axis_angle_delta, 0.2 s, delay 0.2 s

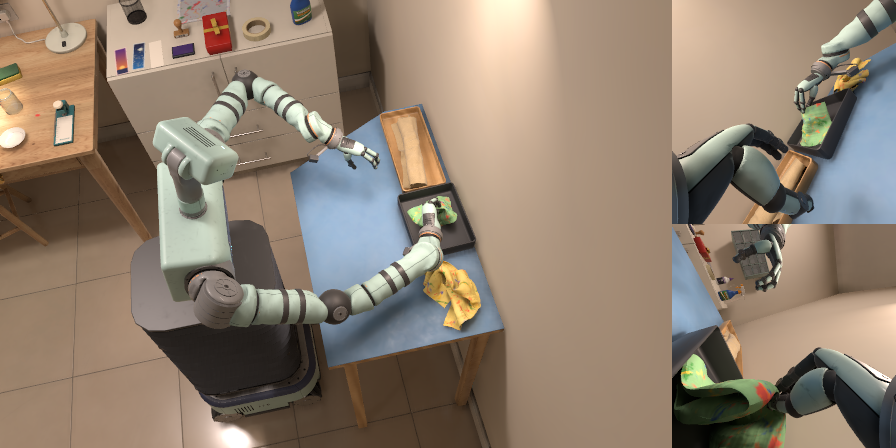R 691 28 94, 50 59 -63, 0 73 68, 0, tips 12 29 106, 17 43 106, 3 41 106. L 517 199 133, 31 -15 -94, -85 40 -34, 58, tips 13 -4 104, 18 -74 105, 3 -74 105. Base. Camera 353 -902 1616, 2 53 -85, 98 -19 -9

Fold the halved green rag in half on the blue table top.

right position: 0.0 -0.7 -1.0; rotation: -1.00 0.06 0.00 5.8; thumb: 0.1 1.5 -0.5; index: -0.1 -0.9 -0.3; middle: 0.1 -0.5 -0.3
left position: 0.0 0.0 0.0; gripper: 5.8; thumb: -0.1 0.0 0.0; index: 0.0 0.0 0.0; middle: 0.0 0.0 0.0
base: 0.0 0.0 0.0
